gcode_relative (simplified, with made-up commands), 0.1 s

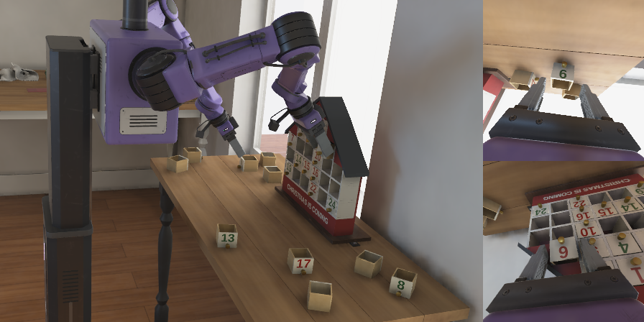R 561 -92 1027, 58 0 -82, 0 100 0, 63. L 507 397 853, 57 -8 -82, 13 99 0, 66. Base. Camera -223 -1455 1505, 35 88 -33, 93 -34 9

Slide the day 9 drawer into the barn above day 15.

T1 G91 G1 X-4.5 Y9.9 Z-0.2
